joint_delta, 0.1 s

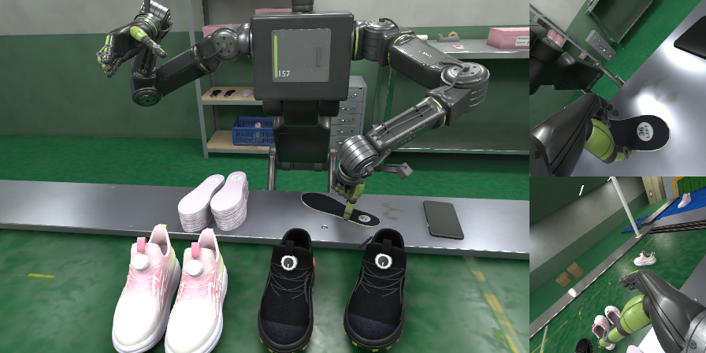R joints -2 62 47 144 -118 83 -71, 395 -347 395, 72 56 -41, 60 -80 -5, 96, tips 15 -12 123, 21 106 124, 4 106 125, -13 107 122, -28 104 102. L joints 77 31 -103 89 112 -90 -134, 357 138 16, -2 -11 -99, 99 -12 -1, 40, tips 12 -9 124, 15 -84 125, 6 -44 72, -10 -40 63, -21 -39 57. Torso joints 397. Camera 1147 40 513, -88 -13 -46, -13 99 -3

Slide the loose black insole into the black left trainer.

L490536512519512536560503t503501501i500498500m500500502r500499502l500500502
